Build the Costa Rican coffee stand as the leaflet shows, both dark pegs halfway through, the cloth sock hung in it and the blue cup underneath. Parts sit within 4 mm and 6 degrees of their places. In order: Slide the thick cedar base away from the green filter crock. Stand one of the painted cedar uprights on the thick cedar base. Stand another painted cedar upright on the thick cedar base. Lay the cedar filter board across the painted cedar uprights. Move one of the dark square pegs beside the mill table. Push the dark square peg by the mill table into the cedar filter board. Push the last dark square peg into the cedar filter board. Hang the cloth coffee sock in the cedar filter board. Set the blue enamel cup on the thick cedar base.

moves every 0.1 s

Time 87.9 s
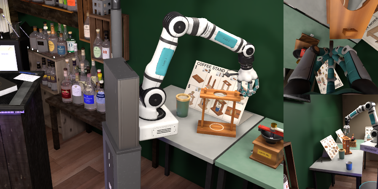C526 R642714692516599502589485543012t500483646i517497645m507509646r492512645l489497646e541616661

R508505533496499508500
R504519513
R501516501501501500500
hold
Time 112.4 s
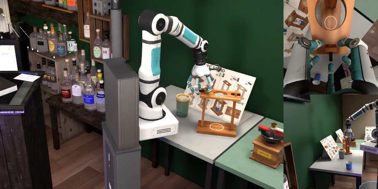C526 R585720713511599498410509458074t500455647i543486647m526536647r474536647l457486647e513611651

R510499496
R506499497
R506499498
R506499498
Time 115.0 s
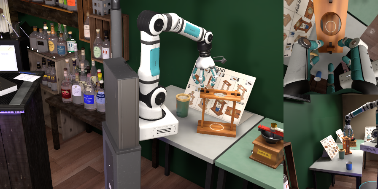C526 R589708713511599498410509458074t500455647i543486647m526536647r474536647l457486647e511611649

R502518498
R502523498500501501500
R503522498
R504516498
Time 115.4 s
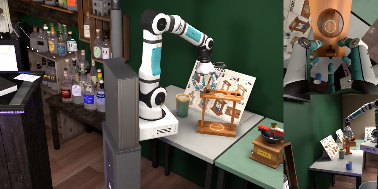C526 R590718712510599497409508459074t500455647i543486647m526536647r474536647l457486647e515611653

R505509498
R505504498
R504500498
R502499498
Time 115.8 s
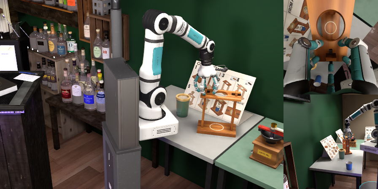C526 R592720712510599497409508459074t500455647i543486647m526536647r474536647l457486647e517611654

R500498499
R495493500
R490486501
R491474500
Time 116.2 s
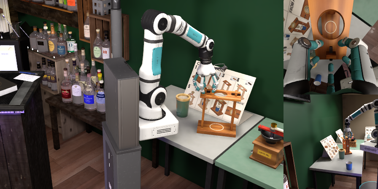C526 R591718712510599497409508459074t500455647i543486647m526536647r474536647l457486647e515611653

R495467500
R498477499
R499492499
hold
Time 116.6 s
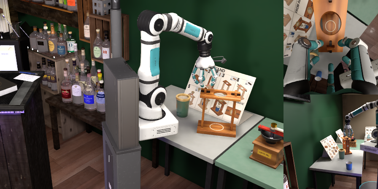C526 R588708713510599498409508459074t500455647i543486647m526536647r474536647l457486647e511611650

hold
R491495509505503497500t500498500i502500500m501501500r498502500l498499500
R481492520510507495500t500495500i505499500m503504500r496505500l495498500
R472500526515509495500t500492500i508497500m505507500r494507500l492497500
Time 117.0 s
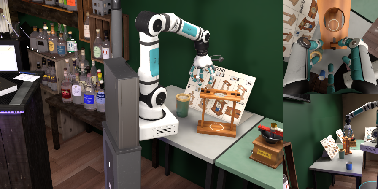C526 R585707717514599504408514464077t500453647i544486647m527537647r473538647l456486647e508611646

R468513530518509496500t500490500i510496500m507509500r494509500l490497500
R468522533516506498500t500490500i510496500m507509500r494509500l490497500
R471527534512501500500
R476532533508498501500
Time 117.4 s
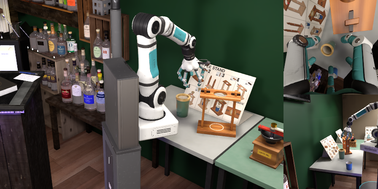C526 R571715732518595524406524476101t500442647i555482647m534547647r466547647l445482647e507612642

R479536531504496501500i502500500
R483541529502495501500
R487542525501495501500
R492537518501497501500
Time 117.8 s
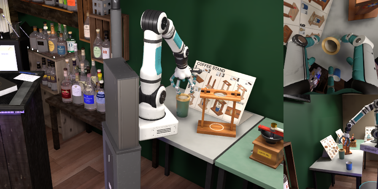C526 R563732745516595528407524472103t500441647i557482647m535548647r465549647l444482647e516611656

R497529511
R500516505
hold
R500500499
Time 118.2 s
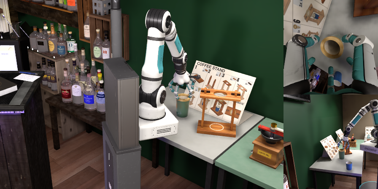C526 R562740749515595528407523471103t500441647i557482647m535548647r465549647l444482647e520612663

hold
R500500499499499501500
R502502502494499503500
R503505505489500506500
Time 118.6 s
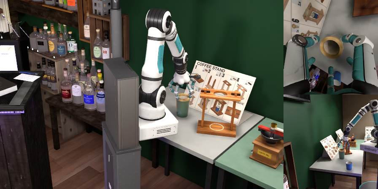C526 R563741749513596525407521469103t500441647i557482647m535548647r465549647l444482647e521612666

R504507507486500508500
R504507506485499508500
R503510504488499506500
R502512503491500505500
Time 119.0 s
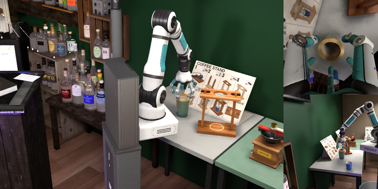C526 R564745752502600505406504466103t500440647i557482647m535548647r465549647l443482647e527616679

R500513501495500503500
R500513500
R500508499
hold
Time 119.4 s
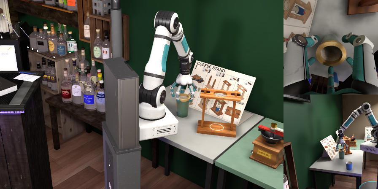C526 R564750752500600500406500466103t500440647i557482647m535548647r465549647l443482647e530619684

hold
Rt500502500i498500500m499499500r501498500l502500500
Rt500505500i495501500m497496500r503496500l505501500
hold
Rt500505500i495502500m497496500r503496500l505502500
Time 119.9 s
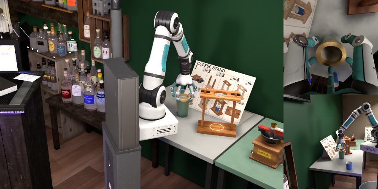C526 R564750752500600500406500466096t500444647i553482647m533546647r467546647l447482647e530619684

Rt500505500i495502500m497496500r503496500l505502500
Rt500505500i495502500m497496500r503496500l505502500
Rt500505500i495502500m497496500r503496500l505502500
Rt500505500i495502500m497496500r503496500l505502500
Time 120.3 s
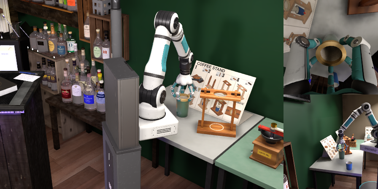C526 R564750752500600500406500466086t500450647i548484647m530541647r470542647l452485647e530619684

Rt500505500i499500500m499499500r500499500l505502500
Rt500502499i496501499m497497499r502496499l504501499
Rt500506498i491503498m494492498r505492498l509503498
Rt500509498i486505497m491488497r509488497l513504497
hold
hold
Rl513504497
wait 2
R499489499
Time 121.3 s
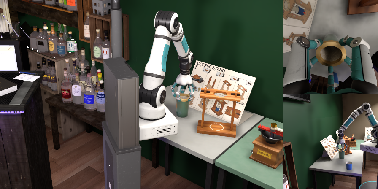C526 R564750752500600500406500466083t500452646i546485646m529540646r471540646l454485647e530619684

R499478499
R499467499
R500459499
R500455499
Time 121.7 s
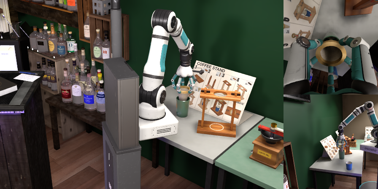C526 R564735752500600501406500466083t500452646i546485646m529540646r471540646l454485647e527616677

R501455498500501500500
R509455496504508498500
R520456493508516496500
R528462488510522496500
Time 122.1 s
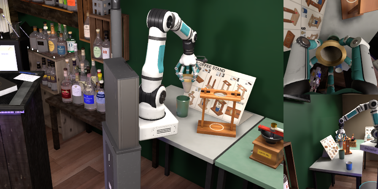C526 R570716751505600509402506482083t500452646i546485646m529540646r471540646l454485647e521612666

R532469483511525496500
R535473479510527496500
R535474475508528498500
R535475471506528499500
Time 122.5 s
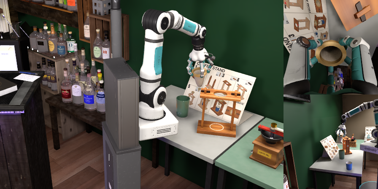C526 R586704742514597519403509524083t500452646i546485646m529540646r471540646l454485647e517611655

R534476467504529500500
R532476464502529502500
R529477462501528504500
R526478461499528506500
